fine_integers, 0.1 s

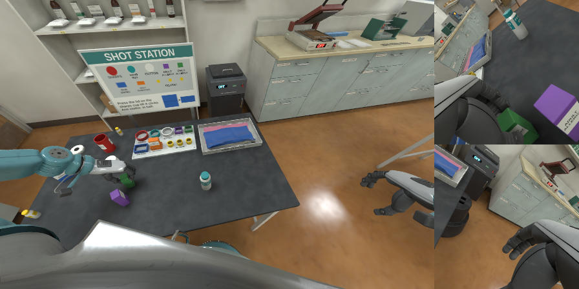R 357 -377 203, 0 0 -100, 100 -1 0, 62, tips 15 8 124, 21 86 125, 4 85 125. L 298 442 55, 0 0 -100, -67 75 0, 24, tips 15 -28 124, 21 -67 125, 4 -66 126. Base. Camera 125 17 609, 61 14 -78, 22 -98 0
35650,-37662,20313,22259,22126,-10,6218,1475,822,12443,2136,8553,12513,389,8527,12546,29832,44223,5523,11204,-29314,-56,2375,1523,-2756,12441,2143,-6659,12543,367,-6603,12560,0,0,0

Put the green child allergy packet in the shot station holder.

35666,-37634,20313,22260,22126,-11,6272,1481,843,12442,2131,8530,12512,410,8486,12551,29844,44209,5511,11203,-29313,-51,850,1616,-3733,12240,2036,-6149,12436,471,-6100,12458,-4,0,0
